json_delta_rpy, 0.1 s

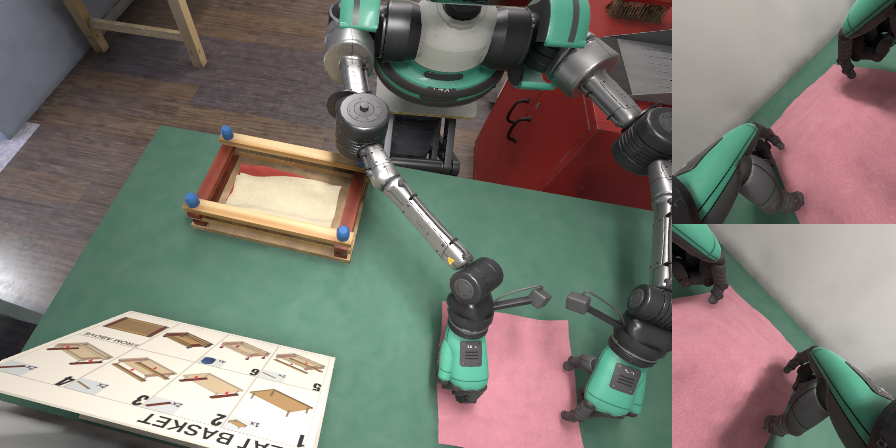R 753 32 829, -1 0 -100, 99 10 -1, 46, tips 15 5 125, 15 89 126, 6 44 74, -10 40 66, -21 39 60. L 764 228 829, -1 0 -100, -97 24 1, 46, tips 15 -5 124, 15 -88 126, 6 -44 74, -10 -40 66, -21 -39 59. Base. Camera 845 -183 1511, -48 -4 -88, -10 100 1

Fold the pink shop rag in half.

{"right": {"position": {"x": 0.4, "y": 0.0, "z": -1.0}}, "left": {"position": {"x": 0.3, "y": -0.2, "z": -1.1}}}
